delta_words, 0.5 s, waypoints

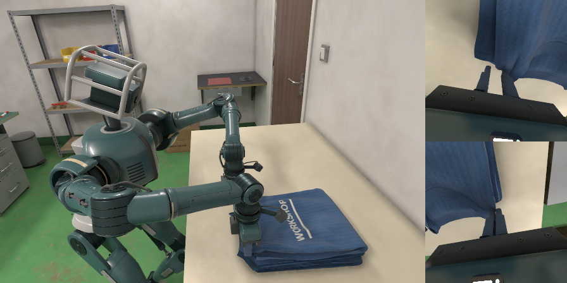R 64 593 514, 0 100 0, 5 0 -100, 2. L 48 604 726, 2 100 2, 4 2 -100, 24. Base. Camera 1467, -2 44 90, 100 6 0

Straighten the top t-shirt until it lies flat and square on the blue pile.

R tipaway 0 close 2 L down 8 tipaway 0 B500501500
